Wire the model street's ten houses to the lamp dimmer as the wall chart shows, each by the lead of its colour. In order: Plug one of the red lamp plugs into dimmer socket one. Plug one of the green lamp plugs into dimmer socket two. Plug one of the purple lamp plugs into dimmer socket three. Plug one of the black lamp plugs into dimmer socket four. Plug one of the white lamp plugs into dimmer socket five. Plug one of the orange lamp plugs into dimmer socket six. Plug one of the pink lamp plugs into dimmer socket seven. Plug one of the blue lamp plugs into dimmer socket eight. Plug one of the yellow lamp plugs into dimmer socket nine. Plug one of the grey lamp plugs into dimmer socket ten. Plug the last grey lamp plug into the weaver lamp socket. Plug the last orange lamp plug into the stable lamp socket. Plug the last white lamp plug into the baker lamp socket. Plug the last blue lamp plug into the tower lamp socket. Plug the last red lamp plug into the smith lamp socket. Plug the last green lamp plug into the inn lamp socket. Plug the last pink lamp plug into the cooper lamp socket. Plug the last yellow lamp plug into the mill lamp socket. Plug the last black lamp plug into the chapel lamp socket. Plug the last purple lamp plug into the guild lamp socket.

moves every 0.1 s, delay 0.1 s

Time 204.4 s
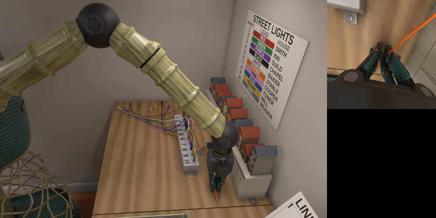C534 R551674389501600499600499496009e459542412

hold
R501502500500500500500
hold
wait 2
R500500500
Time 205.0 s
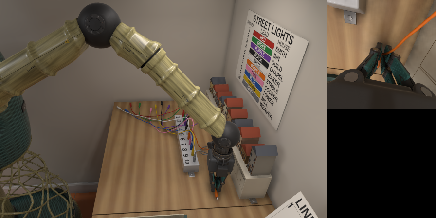C534 R551674389501600499600499496009e459542412

hold
hold
hold
hold
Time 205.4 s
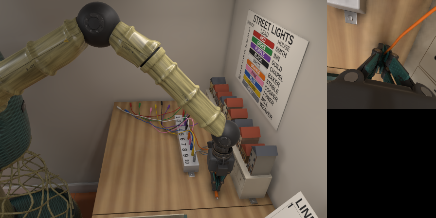C534 R551673389501600499600499496002e459541412

R499509500501500501516
R498514499503499501500
R498517498
R498518497
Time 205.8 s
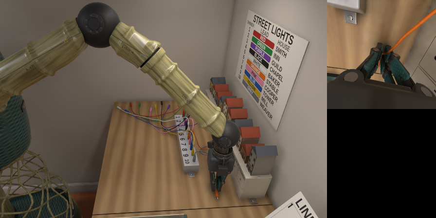C534 R551674389501600500600499498019e460542411

R499512498
R499512498501500501491
R499512498501500501491
R499512498502500501491
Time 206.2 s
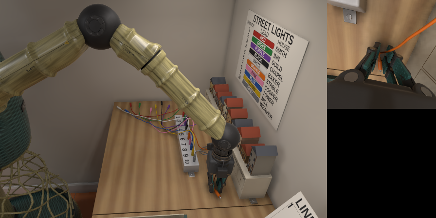C534 R551675389500600500600500498017e460543411

R499512498502500501495
R499512498501501501495
R499512498501501501495
hold
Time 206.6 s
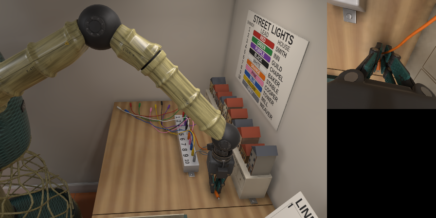C534 R551675389500600499600500497010e460543411

R499511498502500501500
hold
hold
R499506499
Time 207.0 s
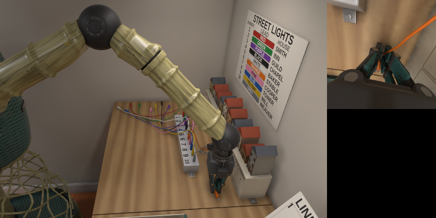C534 R551675389500600500600500497010e460543411

R500501500501501500510
R500500500501501500506
hold
R500501500
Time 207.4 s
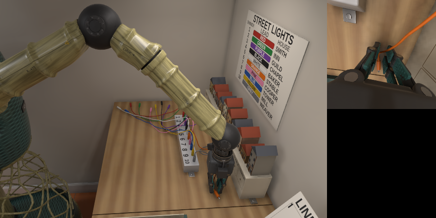C534 R551675389500600500600500497016e460542411

R500501499500500500500
R500501496
R500501493
R500501494
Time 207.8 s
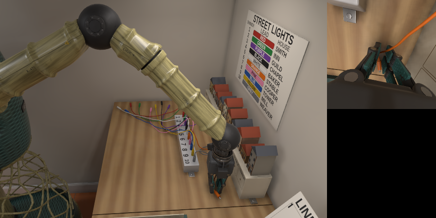C534 R551675388500600500600500497016e460542410

R500501497500500500485
R500501500
hold
hold
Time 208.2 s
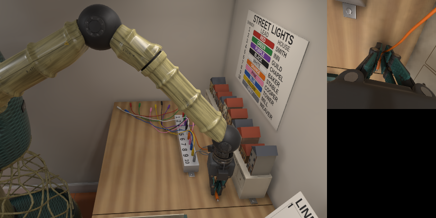C534 R551675387500600500600500497010e460542409

hold
hold
R500494500500496500500
R500488501500491500500
R500482502500485500500
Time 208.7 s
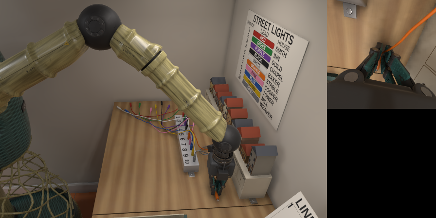C534 R551674387500600500600500501009e459540409

R499480503500478499500
R499484505500472499500
R499490507500469499500
R500494508500468499500
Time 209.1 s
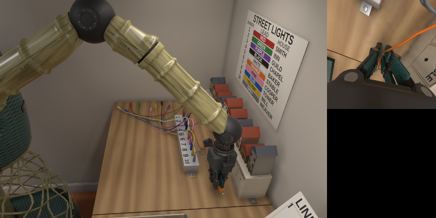C534 R551667388501600500593499536009e457535403

R500494508500467499500
R499494508499466499500
R499493509499466499500
R499493509500466499500
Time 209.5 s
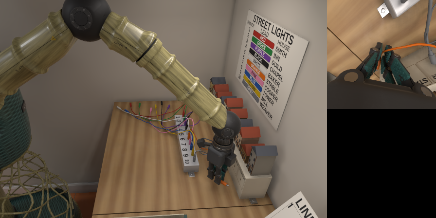C534 R551665392502600500564499577009e455532397

R499494508500467499500
R499494507500468499500
R500494507500469499500
R500495506500476499500
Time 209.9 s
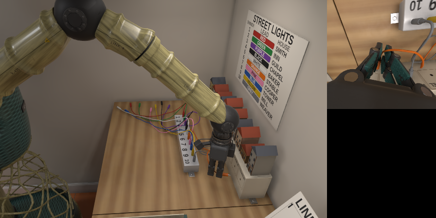C534 R551662395503600500519499598009e454530389

R499497504500484500500
R499499503500491500500
hold
hold
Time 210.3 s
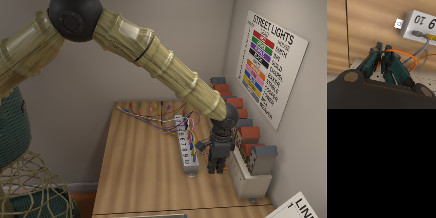C534 R551661397503600501498499600009e454529387

hold
R502499501500500501500
R504498502500500503500
R504498503499500503500
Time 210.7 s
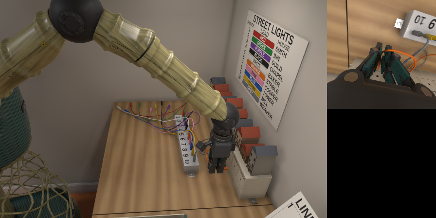C534 R551661397501600501498499600009e455531387

R504498503499500503500
R504497503499500503500
R504497503500500503500
R504498502500500503500
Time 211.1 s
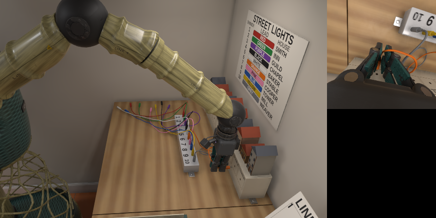C534 R553660398496600500498500600009e457534388

R504498502500500504500
R505498502
R506499501
R505499501
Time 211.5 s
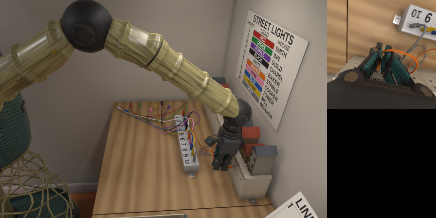C534 R556659399492600500498500600009e459537389

R505500501
R506500500
R507499500
R508499500
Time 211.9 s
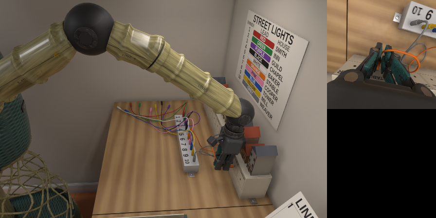C534 R557659399492600500497500600009e460539389

R508500500
hold
R500500500500500500500
R500500500500500499500
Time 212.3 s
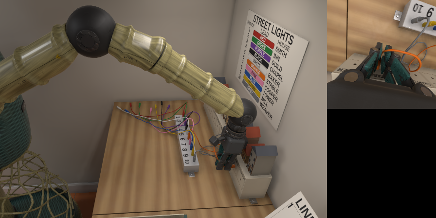C534 R558659399491600500497500600009e460540389

hold
hold
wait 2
R500500499499500499500
R500500499499501499510
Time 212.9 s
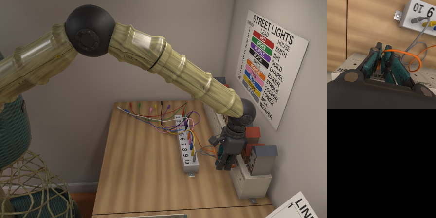C534 R558659399492600500497500600009e460539389

hold
R500499500500500499500
hold
hold
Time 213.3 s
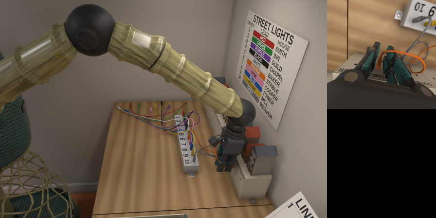C534 R558659399493600499498501600020e460538390

R499495501
R497489500
R492475500
R488463501
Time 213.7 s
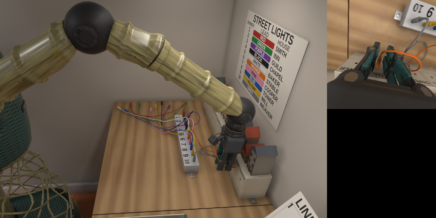C534 R557656399494600499498501600020e457534389

R485453505500497500500
R481453511500492501540
R473462523500486500540
R465475534501480500540
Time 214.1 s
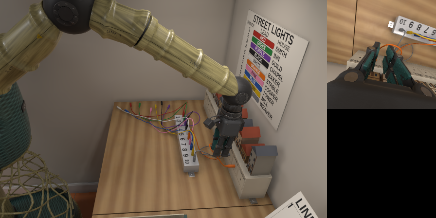C534 R550637402494600499490500599026e447520389

R460487543501476500500
R457495547501475500500
R456500548501474500500
R455500548501474500500
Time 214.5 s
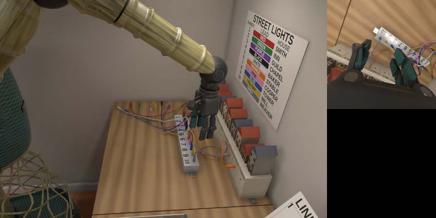C534 R533633421495600498456500590060e437509393

R454500549501474500500
R454499550502473500500
R455500549502473500500
R456500547502474500500
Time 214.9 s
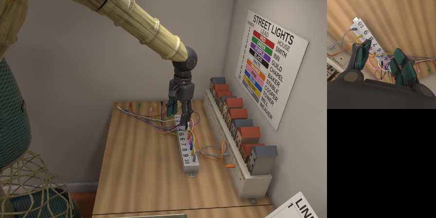C534 R513633442497600498424499565060e429503398

R455500548502474501500
R454500549501474500500
R454500549501474500500e493496510
R455499549502474500500
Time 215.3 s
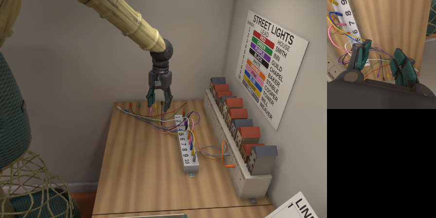C534 R494633463498600498405499530060e424500403

R456500548502474500500
R455500549502473500500
R455500549502474500500
R456500548502475500500
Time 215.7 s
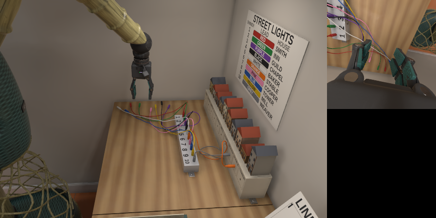C534 R474633485499600499400499490060e422499410

R457502546502475500500
R459506544502475500500
R465521539501478501500
R473537531501481501500
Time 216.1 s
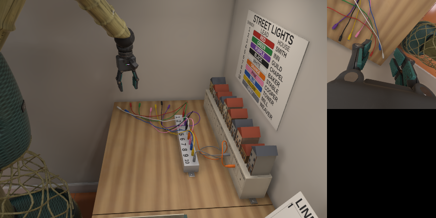C534 R456636505500600500411500454060e422502420

R481551523502484500500
R485557518502487500500
R489556512501491500500
R493551509501493500500
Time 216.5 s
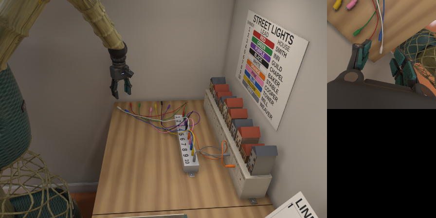C534 R448658514499600501424500435060e428513435

R496536505
R499521501
R500509499
hold
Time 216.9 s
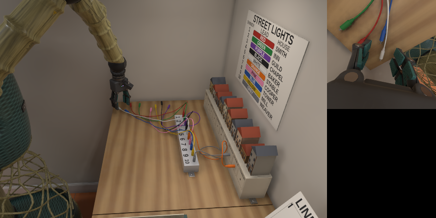C534 R446671516499600501427500432060e431519441

hold
hold
R493499506500498500460
R485499512500496500460
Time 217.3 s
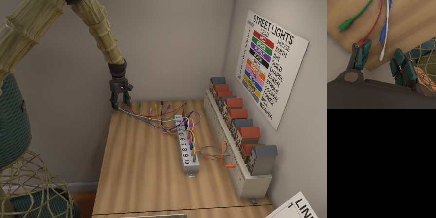C534 R445671517499600502428500431060e430519442

R481500514500496500460
R483500512500496500473
R490500507
hold
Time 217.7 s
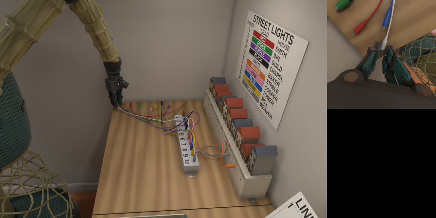C534 R438671522499600501432500427017e428519446

hold
hold
R500501500501500501500
R500503500501501501500
R500505499
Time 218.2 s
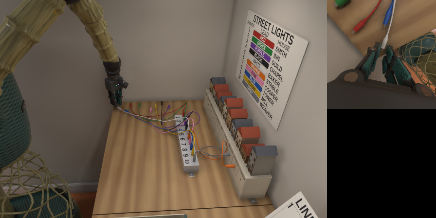C534 R439672522498600502431500428017e429520445

R499506500
R499506500
R500505500
R500505500
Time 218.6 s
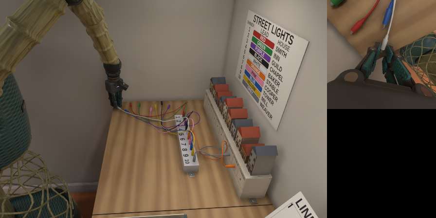C534 R438675522498600502431500428017e429521447

R499506500
R499506501
R500505501
R500500500
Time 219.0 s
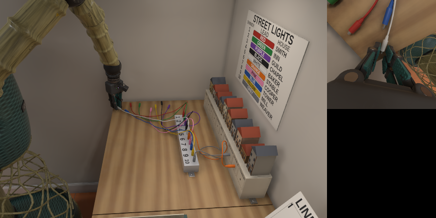C534 R438676522498600502431500428017e429522448

hold
hold
hold
hold
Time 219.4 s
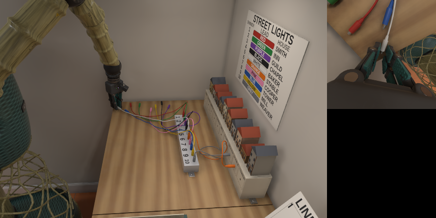C534 R438676522498600502431500428017e429522448

hold
R505500495
R511500490
R514500488
R513500488
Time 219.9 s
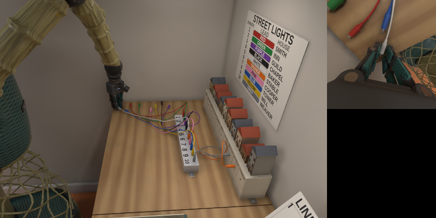C534 R441676519498600502431500428017e431522444

R513501488
R511501489
R508501493
R503501497500500500483
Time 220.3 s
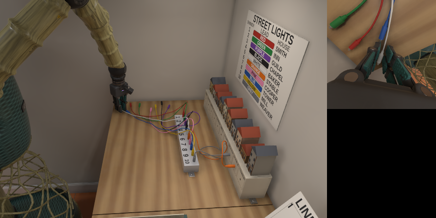C534 R446676514498600502431500428017e434522440

hold
hold
hold
hold
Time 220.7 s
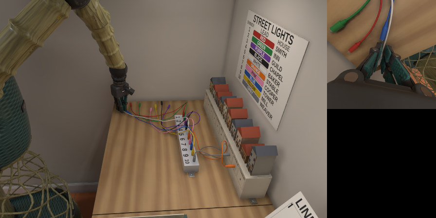C534 R447676514497600503431500428010e434522440

hold
R500494500
R501486500
R503471499500503500500
R506457498500506500500
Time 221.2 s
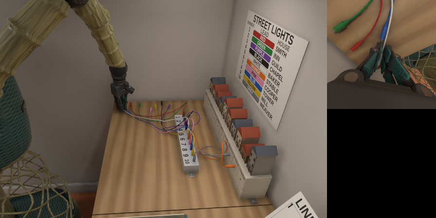C534 R447672514498600503430500428010e433518437

R512446498500511500500
R517442498499516501500
R522442498499520501500
R525446498500522501500
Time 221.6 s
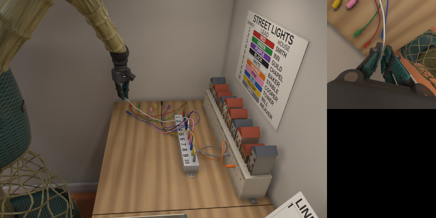C534 R453648513498600503418500443010e426507426

R532458497500525500500
R540474496499528500500
R548489496499531500500
R553497495499533500500
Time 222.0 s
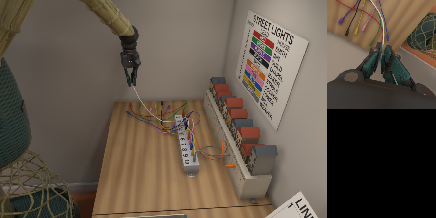C534 R468633511499600503402500479010e423504424

R554500494500534500500
R553500493500533499500
R553501494500533499500
R553500495500533499500
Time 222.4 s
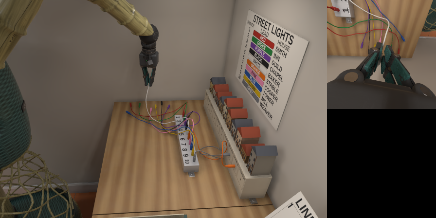C534 R492632508500600503404499529010e426509430

R553501494499533499500
R554501493499534499500
R554501494500534500500
R552502494500533500500
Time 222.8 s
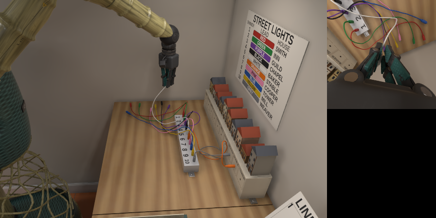C534 R515632505502600502431500572010e432519438

R550506493499531499500
R546513494499530499500
R537529496500527499500
R528544497500522499500
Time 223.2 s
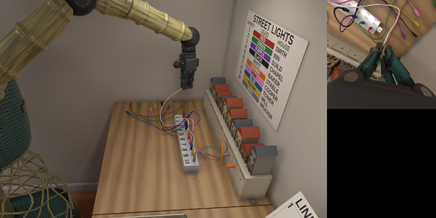C534 R536636502502600501471500596010e441533445

R519550498500515499500
R511547499500510499500
R504534499500505499500
R500520500
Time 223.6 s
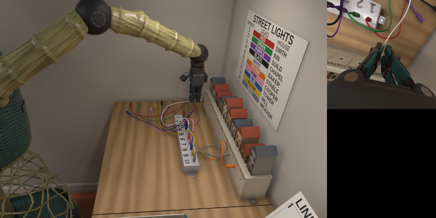C534 R543656502502600500492500600010e447546449

R499509499
hold
R500500500
hold
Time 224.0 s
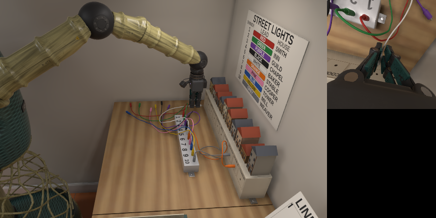C534 R543659501503600500492500600010e447547449

hold
R502500501
R504500502
R505500502
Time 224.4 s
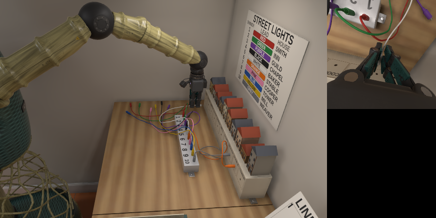C534 R544659502503600500492500600010e448548449

R505500502
R505500502
R505500502
R505500502
